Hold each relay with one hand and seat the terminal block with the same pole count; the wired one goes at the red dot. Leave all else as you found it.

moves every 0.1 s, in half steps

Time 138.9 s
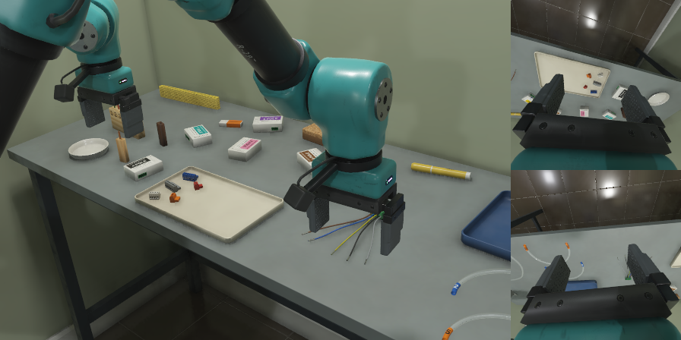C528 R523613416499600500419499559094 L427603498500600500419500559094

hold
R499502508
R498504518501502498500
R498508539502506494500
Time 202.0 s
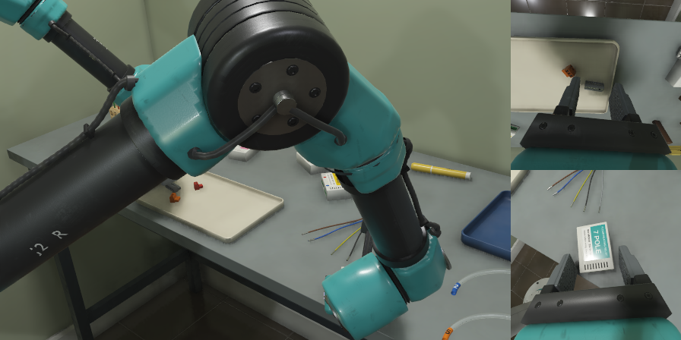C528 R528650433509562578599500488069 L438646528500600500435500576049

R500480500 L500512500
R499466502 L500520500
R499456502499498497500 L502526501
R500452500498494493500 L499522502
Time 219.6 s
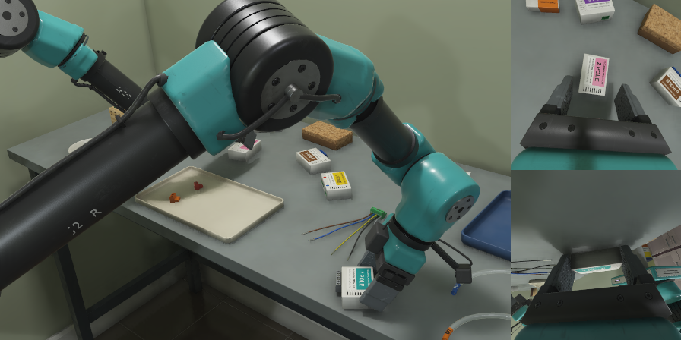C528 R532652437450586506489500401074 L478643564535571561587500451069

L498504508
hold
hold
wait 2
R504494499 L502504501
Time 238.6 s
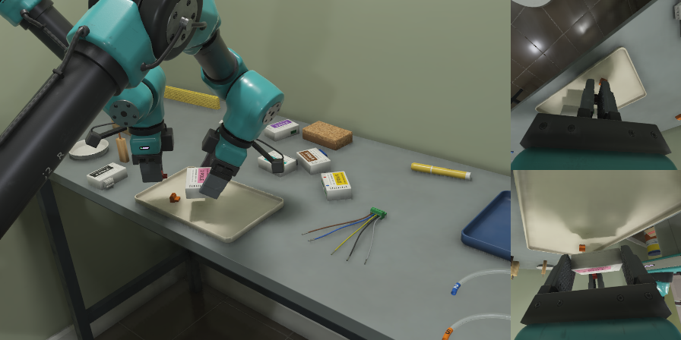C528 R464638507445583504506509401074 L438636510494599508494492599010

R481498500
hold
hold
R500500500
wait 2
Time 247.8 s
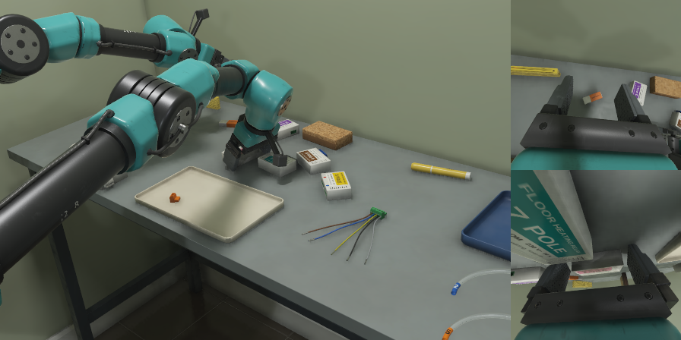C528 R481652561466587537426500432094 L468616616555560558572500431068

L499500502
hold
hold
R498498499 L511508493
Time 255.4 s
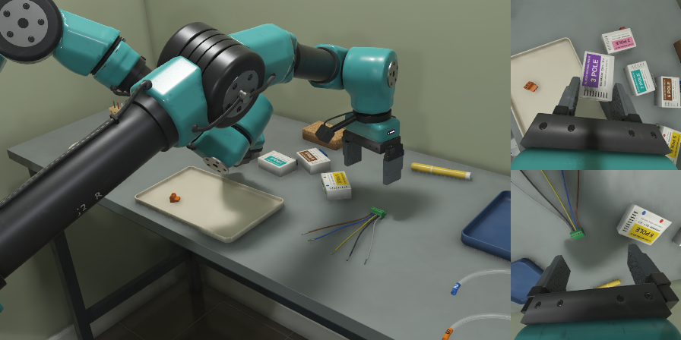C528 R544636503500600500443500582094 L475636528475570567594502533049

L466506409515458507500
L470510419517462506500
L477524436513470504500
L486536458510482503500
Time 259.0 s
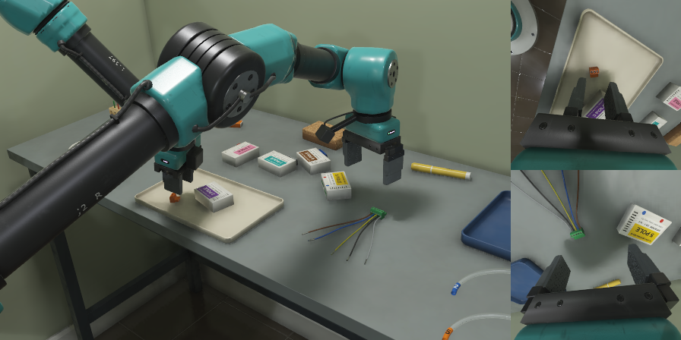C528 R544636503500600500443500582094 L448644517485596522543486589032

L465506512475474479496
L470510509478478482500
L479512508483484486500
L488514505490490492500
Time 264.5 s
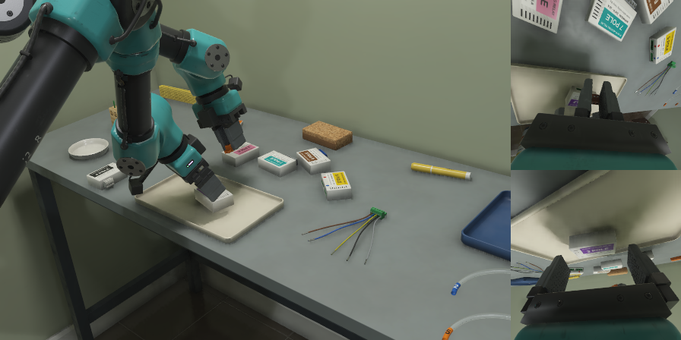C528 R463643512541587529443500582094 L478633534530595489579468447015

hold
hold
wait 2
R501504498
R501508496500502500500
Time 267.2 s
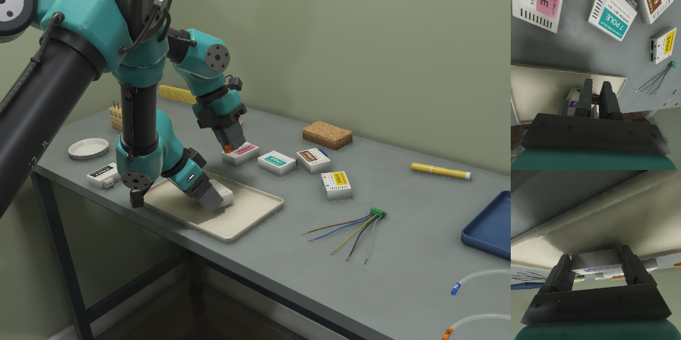C528 R462649511541587528443500582074 L478633534530595489579469447015

R501466498501498498500
R502458494498492493500
R503456490494484487500
R506458483487472481500
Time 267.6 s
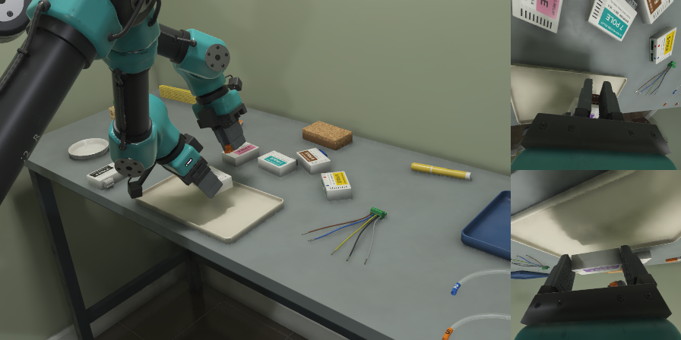C528 R463640510544585529436507577074 L478633534530595489579468447015

R509462480485464474500
R514468483483464474500
R517476493485470476500
R519484506489480484500
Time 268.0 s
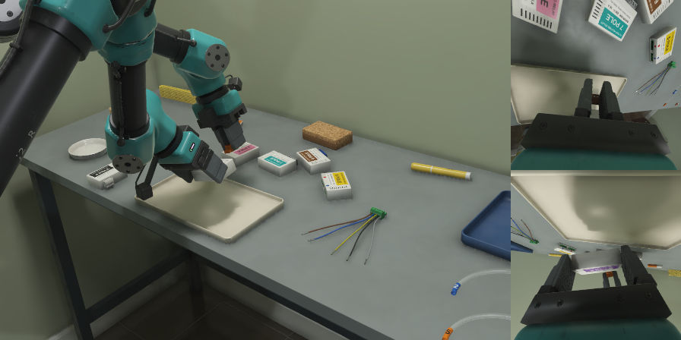C528 R466634507551580532423526559074 L478633534530595489579468447015

R518488516493488489500
R515492518497494495500
R510496514
R506498508
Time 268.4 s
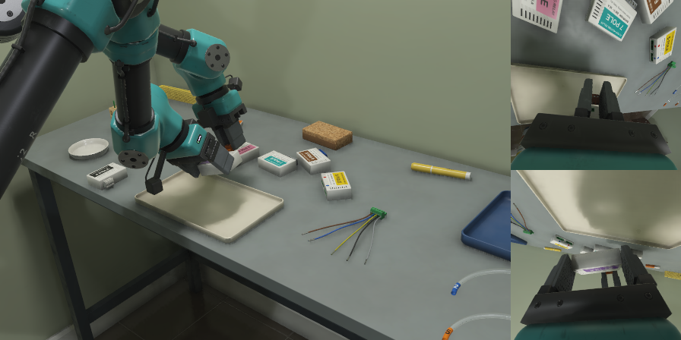C528 R469633510553579532421531553074 L478633534530595489579469447015

R501500503
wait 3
L497502495500502500500
L495504490
L492504487
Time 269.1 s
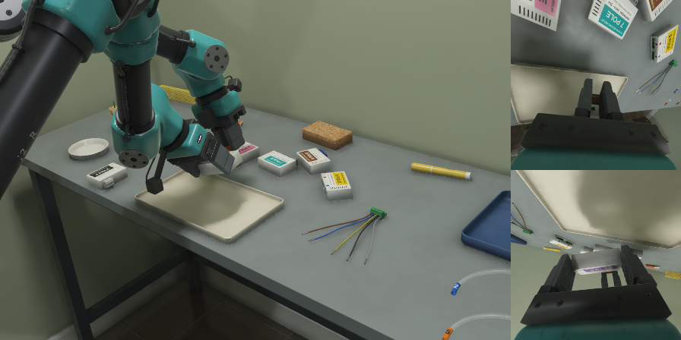C528 R469633510553579532421531553074 L478633533530595488578468447015

L490504486502500501500
L489502488
L492500491
L496500494
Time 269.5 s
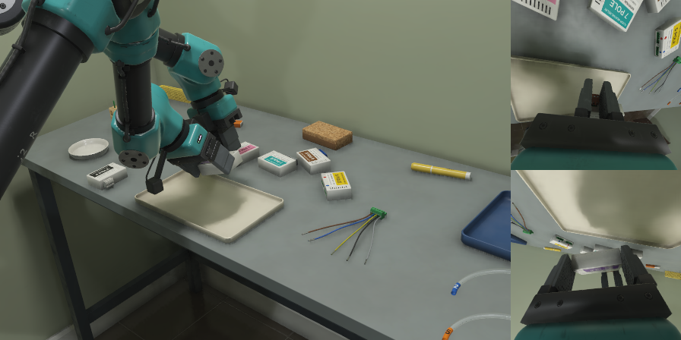C528 R469633510553579532421531553074 L476634530530595489578469446015

L498502493
L497502495
L497500497
hold
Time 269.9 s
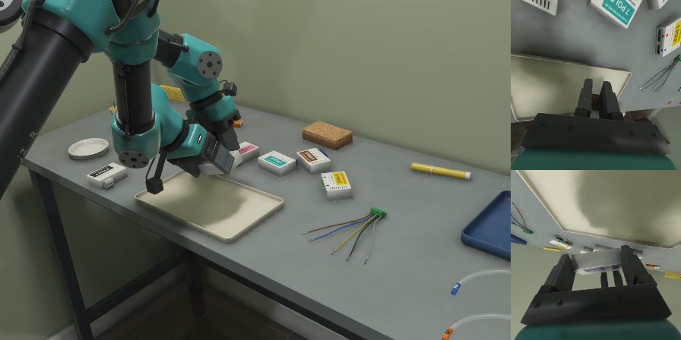C528 R469633510553579532421531553074 L475634529530595489578469446015

hold
hold
L501500498
R501500503 L503500499497500501500
R501500503501500498500 L503498497
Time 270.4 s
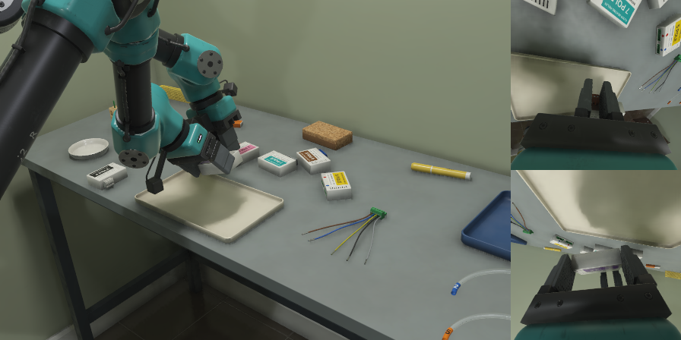C528 R469633511553579532421531554074 L475634529530595489579469446015

hold
hold
L501500496
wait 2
L499500497
L497500497
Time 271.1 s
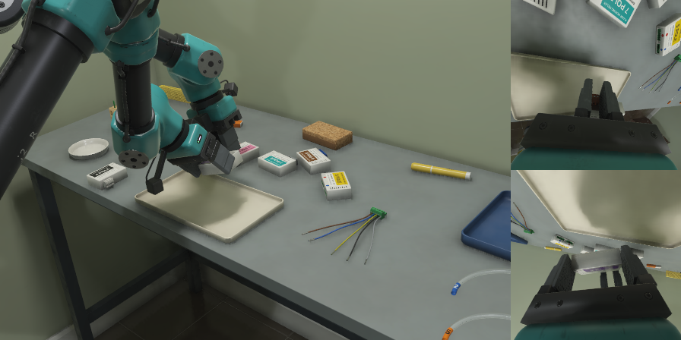C528 R469633510553578532422531554074 L475634529530595489579469446015

R501500504 L497500497
L497500497
L495502496497502501500
L496500494
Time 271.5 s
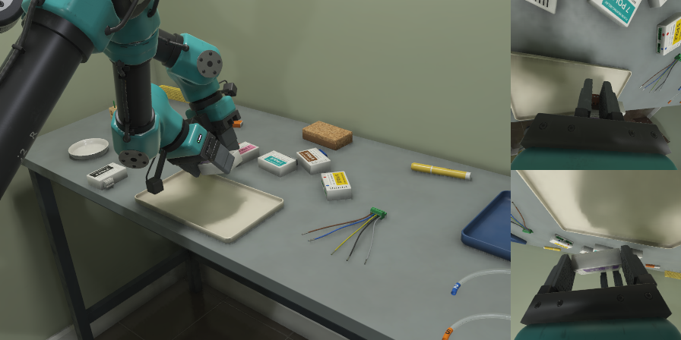C528 R469633511553578532421531553074 L475634529530595488578469446015

hold
L499500496499500502500
hold
hold
R503500503 L497502495
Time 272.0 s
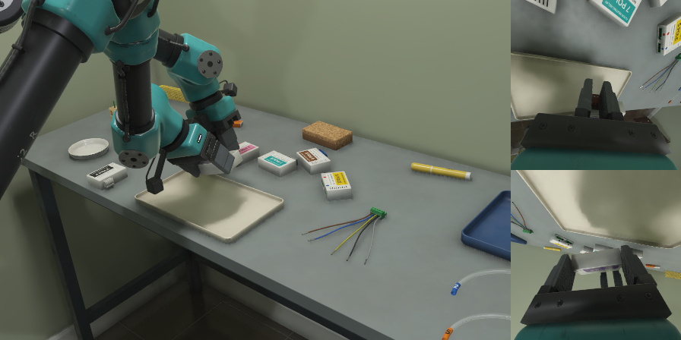C528 R469633511553578532421531553074 L475634529529595488578469446015

L496504494
R504500506 L494502492
R504498506503502499500 L494502492497502503500
R506498506 L493502489
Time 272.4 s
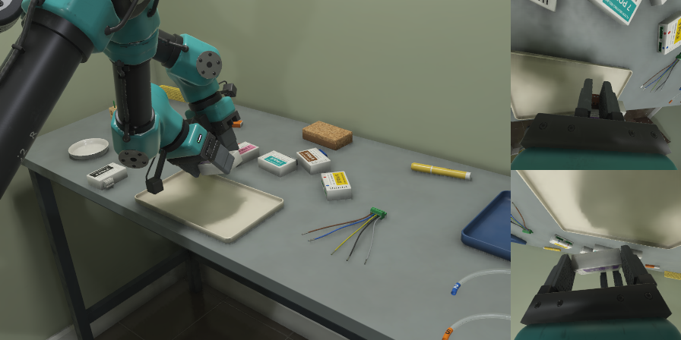C528 R469633511553579532421531553074 L474634528529595488578469446015

L493504489
L494502487
R508498509 L494502487
hold
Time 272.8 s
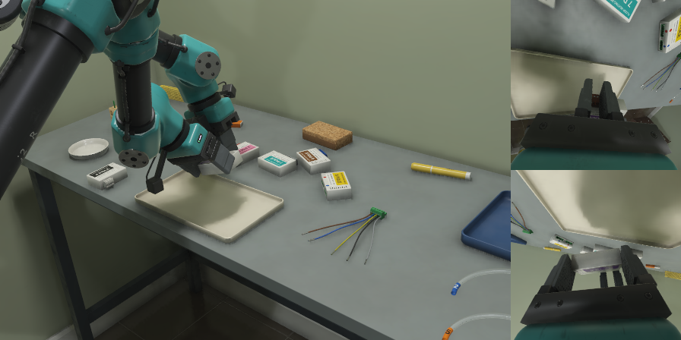C528 R469633511553579532421531553074 L474634528529595488578469446015

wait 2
R505500504 L496502494497500501500
R503500503 L497500497500500500500
R502500501
R501500498500500500500 L500500500500500500500
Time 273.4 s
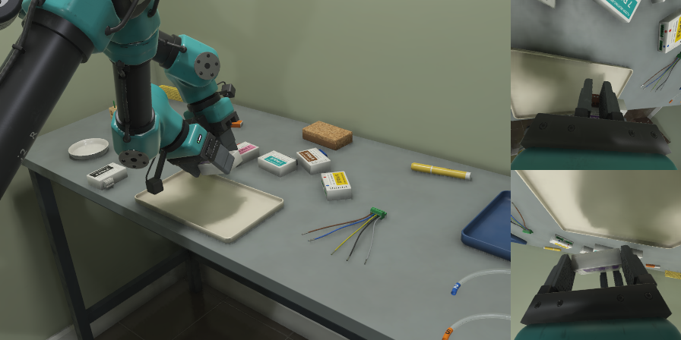C528 R469633511553578532421531554074 L474634528529595489578469446015

R501500498 L501500503
R499500497 L501498504503500499500
hold
R497500495
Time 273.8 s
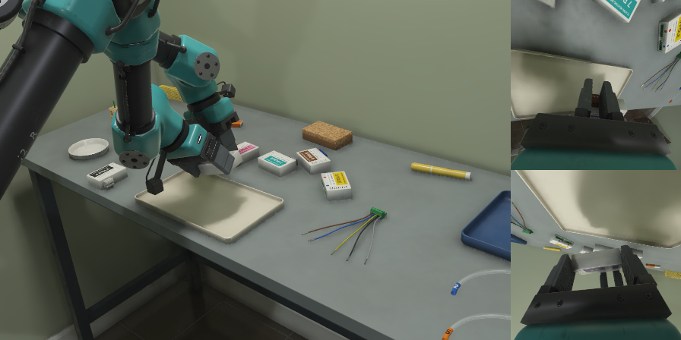C528 R469633511553578533421531554074 L474634528530595489578469446015

hold
hold
R499500497497500501500
hold
hold
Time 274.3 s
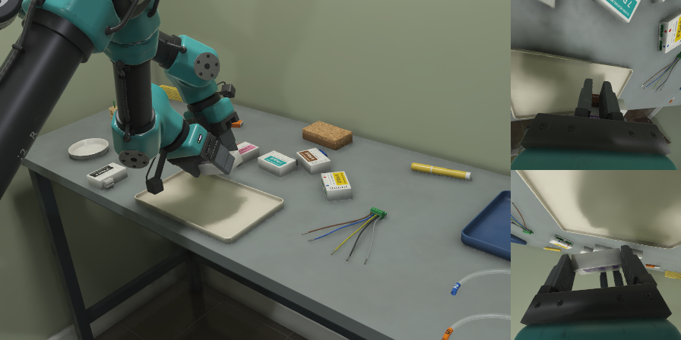C528 R469633511553579532421531553074 L474634527530595489578469446015

R499500497 L501500503500500500510
R499500497500500500500 L499500502500500500509
R500500500
hold
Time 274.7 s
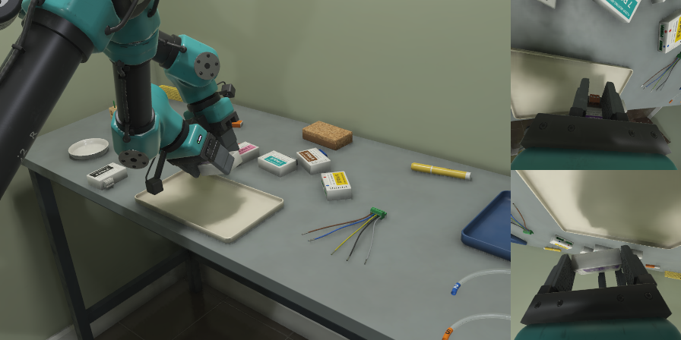C528 R469633510553579532421531553074 L474634528530595489578469446024

R500500500 L504500506
L506498513
R494496494 L505498523500498500500
R487492487500498500500 L502494534499496502506
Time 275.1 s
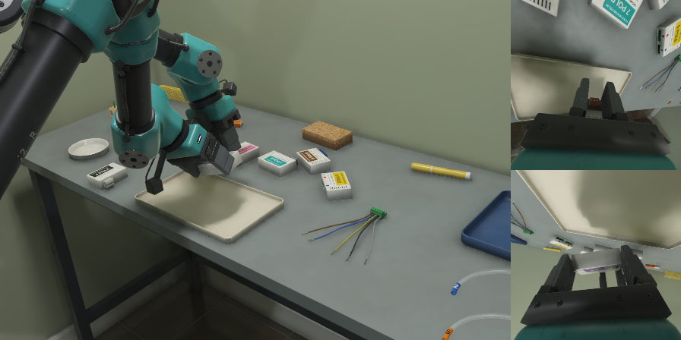C528 R469633510553579532421531553074 L475634530530595489578469446024

R484476493497494503500 L483492545500496506500
R482458505494488504500 L465486556502494507511
R484436524494484506500 L442482563501490509500
R488420542492480510500 L426482564500488513507
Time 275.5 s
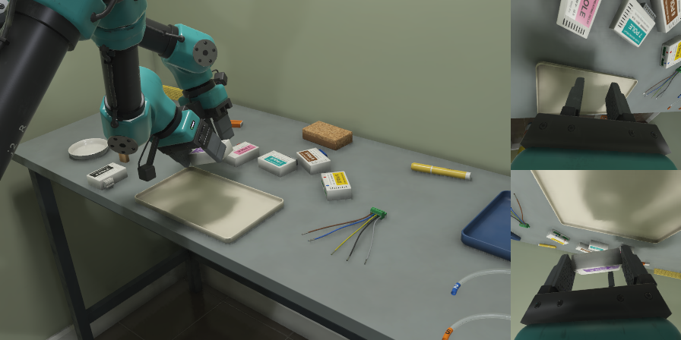C528 R465624511547581534416530546074 L468631542525596491583474450037

R490416556492478512500 L418482566502488513500
R492422565492474512500 L418480566502488513507
R491442573494470511500 L423482561503488511500
R492462575494470511500 L429482557503488511508
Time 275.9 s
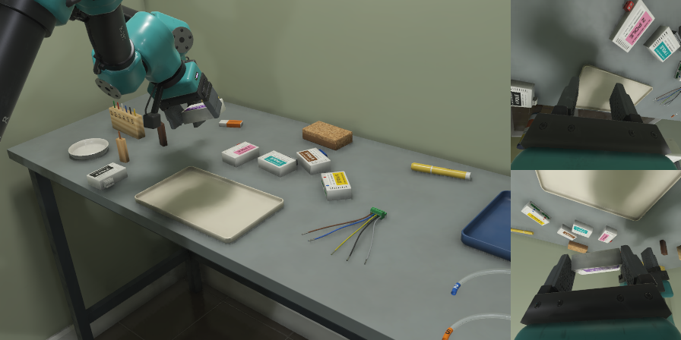C528 R463608525532587537406523526074 L450627556517598494589482458051

R492480577494468513500 L433484552503490511500
R490490581496466513500 L435484552503490511500
R490498583498464512500 L438484549501490509507
R491500585500464513500 L437486551501490509500
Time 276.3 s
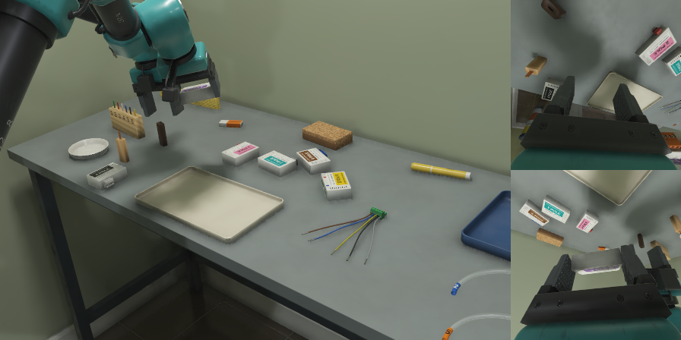C528 R461605540516590540401515505074 L437624566510599496593489464064

R491498585500462513500 L435484552503490509500
R489498585502462513500 L438484549503490509505
R490498581506466513500 L447486541503492509500
R492498575507468511500 L457490534502494507500
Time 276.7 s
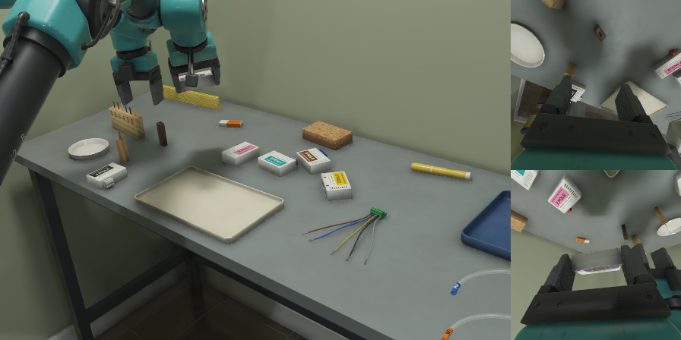C528 R458605561493590543403504475074 L422620577503600499596497472071

R492508569508470509500 L463492530503494505500
R492530565508474509500 L469494524503496505500
R494560551508480509500 L480496515
R497588528505488504500 L492498506499498502503
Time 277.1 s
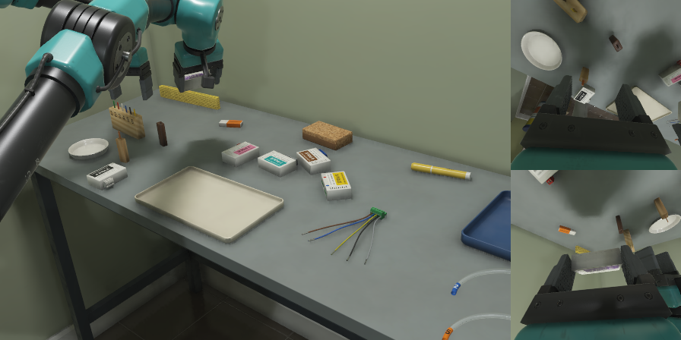C528 R456611574478587544410500456074 L416619582500600500597500474071

R502612513504494501500 L499498502
R501624504 L502500501500500500500
R500620500 L500500500
R501608498
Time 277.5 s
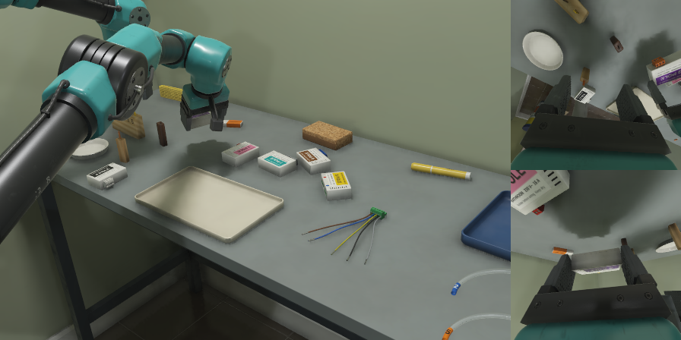C528 R456637576476586545411500454074 L416619583500600500597500475074

R500588500
R500564500
R500538500
R501516498
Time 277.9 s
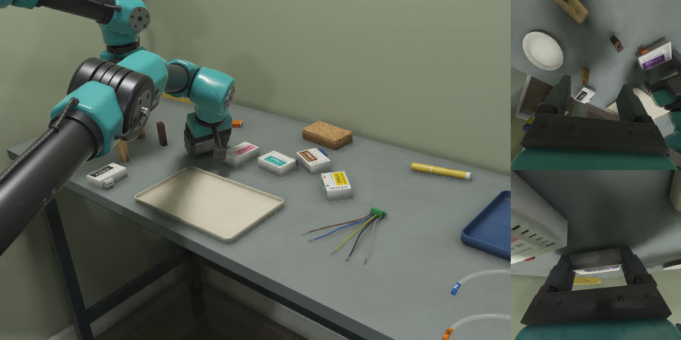C528 R456652576477586545411500454074 L416619583500600500597500475074

R500506500
R500504500
R500504500500500500520
hold
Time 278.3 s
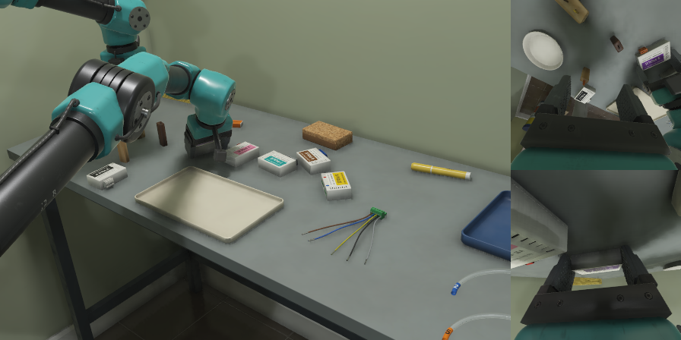C528 R456652576476586545411500454079 L416619583500600500597500475074

hold
hold
hold
hold
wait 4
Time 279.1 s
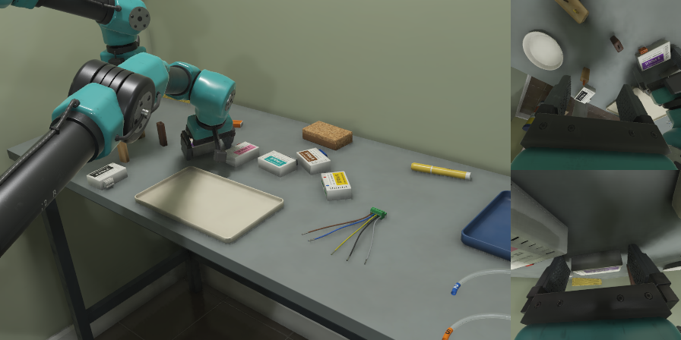C528 R456652576476586545411500454094 L416619583500600500597500475074

R499494502
R499486502
R502472501
R506464496498502499500 L503500499
